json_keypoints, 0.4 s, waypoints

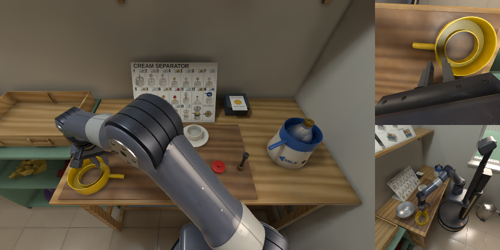R 351 480 98, -1 0 -100, -33 94 0, 20. Base. Head 0 48. Camera 20 155 680, 67 0 -74, 0 -100 0
{"arm": {"points": [352.2, 480.2, 217.5, 357.7, 461.5, 97.4, 344.4, 499.4, 97.6]}, "base": [0.0, 0.0, 0.000], "head": [0.003, 0.837]}

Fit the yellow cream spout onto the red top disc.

{"arm": {"points": [354.2, 477.0, 173.6, 359.8, 458.2, 53.5, 346.5, 496.1, 53.7]}, "head": [0.004, 0.837]}
